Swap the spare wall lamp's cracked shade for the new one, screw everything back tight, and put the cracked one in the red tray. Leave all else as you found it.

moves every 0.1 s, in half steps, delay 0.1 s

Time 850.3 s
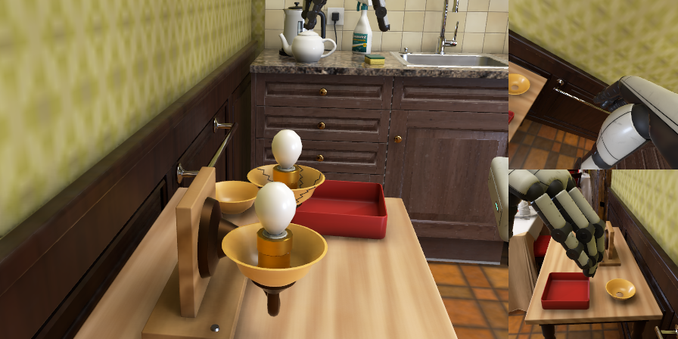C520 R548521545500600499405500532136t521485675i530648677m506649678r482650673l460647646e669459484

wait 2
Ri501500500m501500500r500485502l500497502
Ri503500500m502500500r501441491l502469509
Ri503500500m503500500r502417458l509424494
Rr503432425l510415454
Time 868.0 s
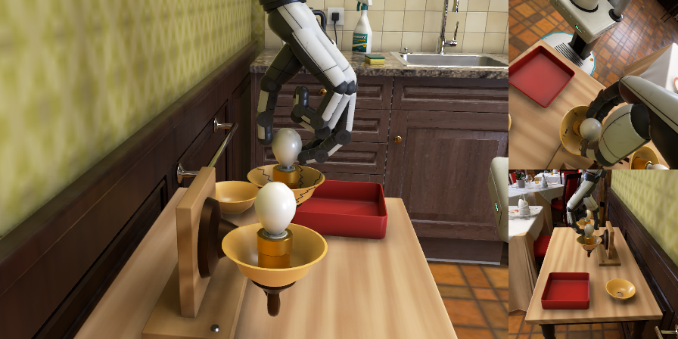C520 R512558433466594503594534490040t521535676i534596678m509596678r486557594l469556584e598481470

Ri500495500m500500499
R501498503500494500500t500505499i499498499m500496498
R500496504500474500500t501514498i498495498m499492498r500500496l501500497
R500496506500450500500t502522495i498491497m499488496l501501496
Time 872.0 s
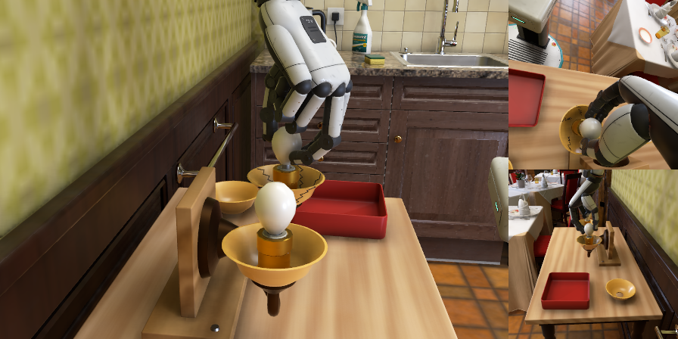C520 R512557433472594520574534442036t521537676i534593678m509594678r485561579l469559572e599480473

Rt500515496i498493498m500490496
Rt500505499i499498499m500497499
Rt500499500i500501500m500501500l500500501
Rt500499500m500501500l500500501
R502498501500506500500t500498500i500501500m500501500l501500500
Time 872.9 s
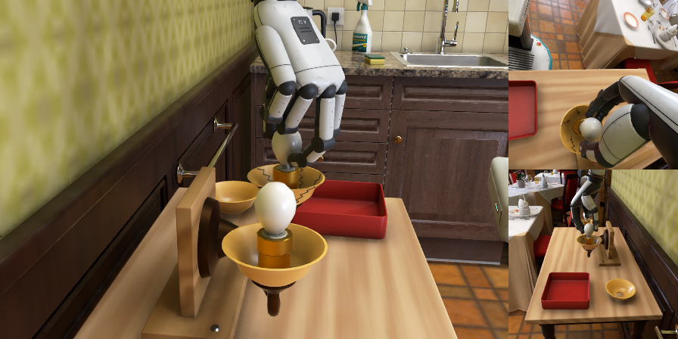C520 R512557433479594527557534426045t521532676i534598678m509599678r485561579l469559572e599479473

R498496499497586501500l500500504
R497496501497586501500r501497508l500499505
R496496500497586503500t501500500i499500500r500498505l502497508
R497496501499584504500r501496506
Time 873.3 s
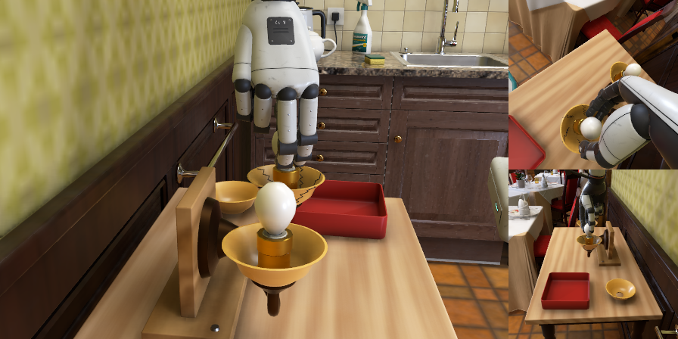C520 R512557433501594535502535406048t521532676i534600678m509601678r486558585l468558577e602476476

R499496504499582504500r500498505l501499503
R499498504499582504500l500500503
R499496504499580504500r500500503
R499496504499578504500r500501502
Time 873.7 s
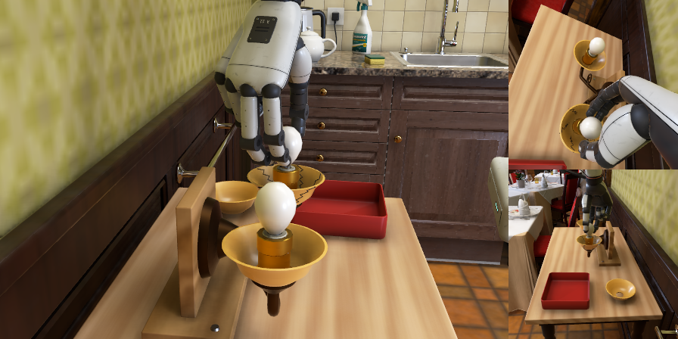C520 R511557433521594528446535424048t521532676i533600678m509601678r486556591l469556583e608471478

R500496504499576502500r500501502
R500498506499578502500
R500496506499578502500r500501501
R502498507501578503500
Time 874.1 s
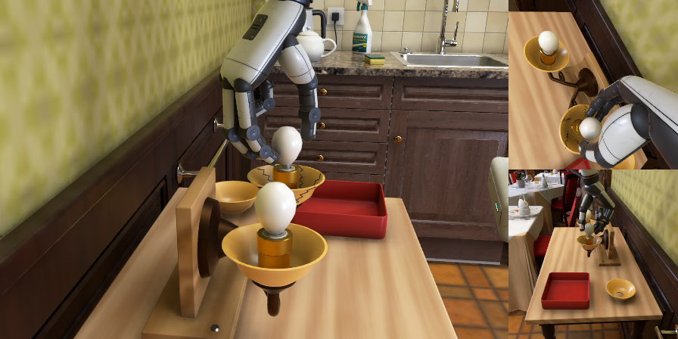C520 R511557433533594509410534473048t521532676i533600678m509601678r486557593l469556584e614468479

R504498508502582501500
R504498508502586501500
R504496508502588501500
R506498507502592501500
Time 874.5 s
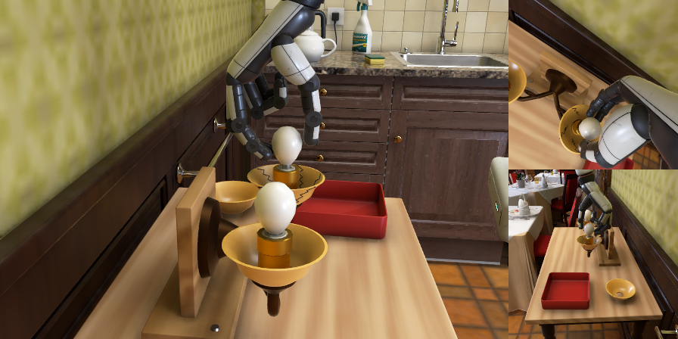C520 R511557433533594490409534525048t521532676i533600678m509601678r486557594l469556584e616467478

R508498507500598500500
R508498507501604498500
R511498506501608498500
R511500504501608498500
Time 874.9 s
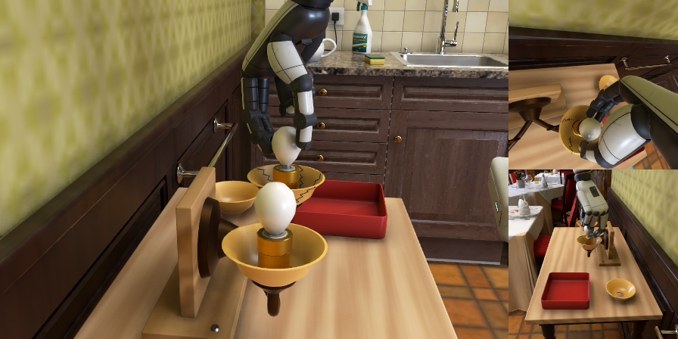C520 R512557433514594468460535585048t521532676i533600678m509601678r486557594l469556584e613470474

R510500502501608498500
R511500500501608496500
R511500500500606496500
R511500498499606497500
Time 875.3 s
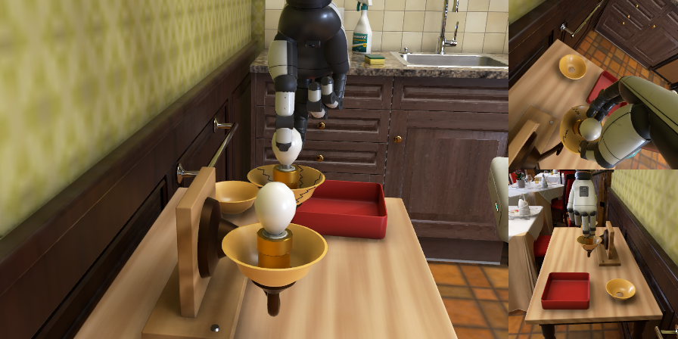C520 R512557433486594468534535587048t521532676i533600678m509601678r486557594l469556584e606475470

R510500497499608497500
R508500495499608497500
R508500495498604499500
R507498494498600499500
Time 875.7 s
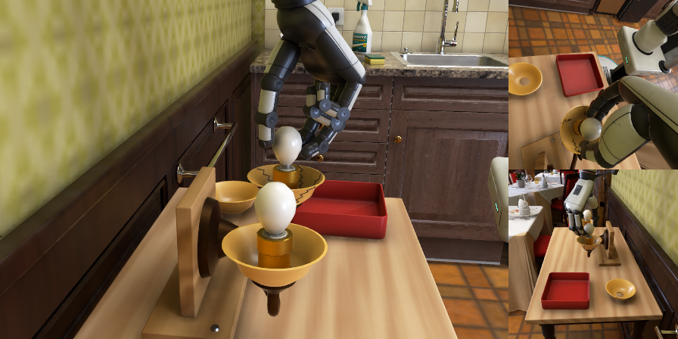C520 R512557433469594485583535544048t521532676i533600678m509601678r486557594l469556584e601479469

R506498496496584499500
R503498497496564499500
R504498500498536499500
hold
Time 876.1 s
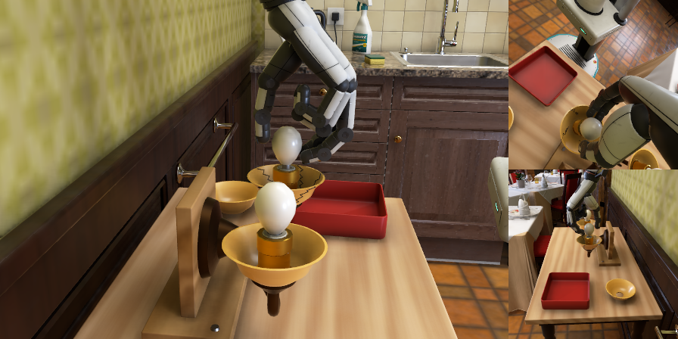C520 R512557433466594504594534492048t521532676i533600678m509601678r486557594l469556584e598482469

hold
hold
Rt500504501i500495500m500494500
hold
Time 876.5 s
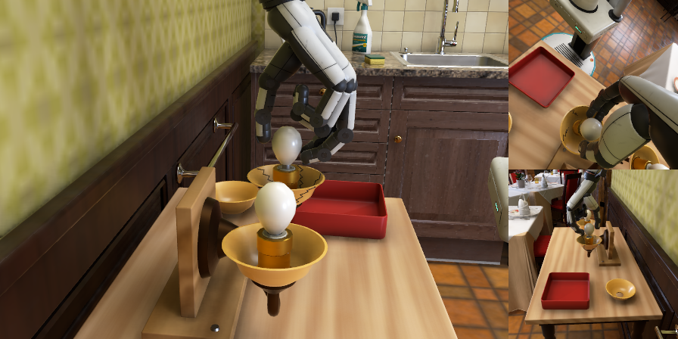C520 R512557433466594504594534490046t521532676i533599678m509600678r486557594l469556584e598481470

Rt500504500i500495500m500494500
R502498501499498502500t500506500i500495500m500499500
Rt500501500i500498500
R504496501500494500500t500508498i500496499m500495498r500500499l501500499
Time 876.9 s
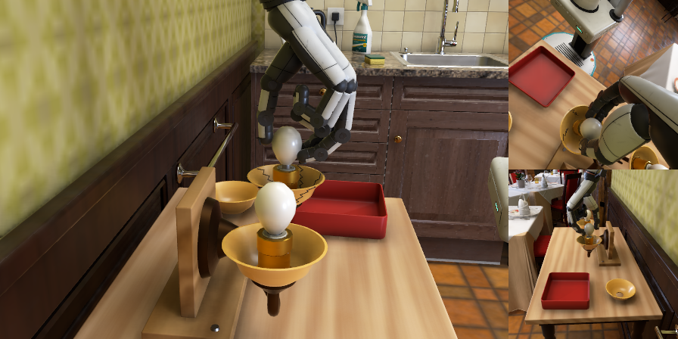C520 R512557433466594503593535491038t522536677i534595679m509596679r486557594l469556584e598481470

R503498503500474500500t501516496i499493498m499490497r500500496l501501496
R502496505500450500500t501517496i499493498
R502496507500424500500t500517496i499493498m500491497r500500496l501501496
R502496507502406501500t500519495i499491497m500491496r500500496l501501497
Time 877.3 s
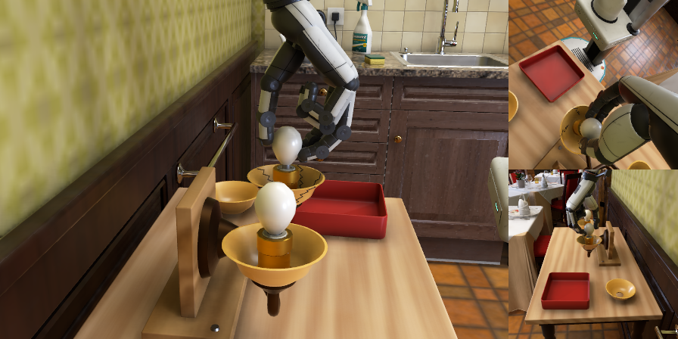C520 R512557433466594494592535516036t522537677i534594678m508595678r486557590l470557580e599481470

R499496508502396501500t500521494i499490497m500489496r500500496l501501497
R497496507502394501500t500522494r500501496l500501497
R498494506502392501500r500501496l500500497
R496494505504392501500r499501496l500501497
